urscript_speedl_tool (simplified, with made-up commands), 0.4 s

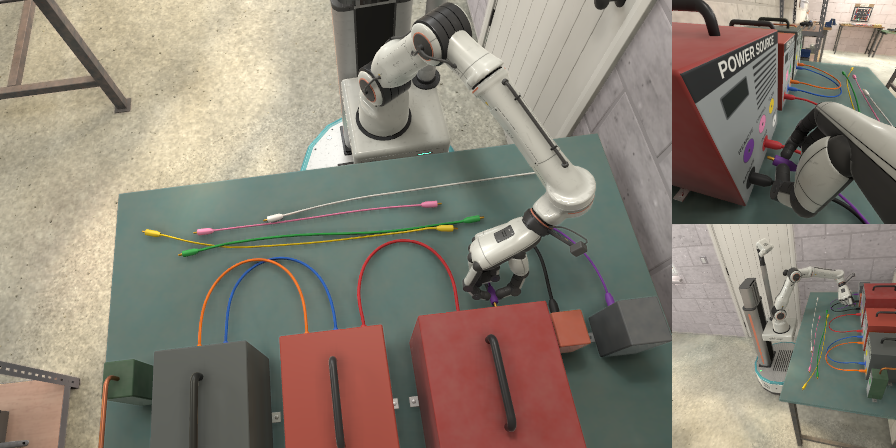R 269 1128 296, 2 85 -52, -100 0 -3, 1, tips 24 50 154, 26 80 157, 9 64 88, -14 61 80, -31 59 72. Base. Camera 2021, -7 92 40, 100 7 0

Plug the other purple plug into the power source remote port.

speedl(in_tool([0.048, -0.004, 0.018, 0.01, 0.19, 0.00]), a=5)
rq_move(255)
set_thumb([0.000, 0.000, 0.000])
set_index([0.000, 0.000, 0.000])
set_middle([0.000, 0.000, 0.000])
set_ring([0.000, 0.000, 0.000])
set_little([0.000, 0.000, 0.000])
set_base([0.000, 0.000, 0.000])
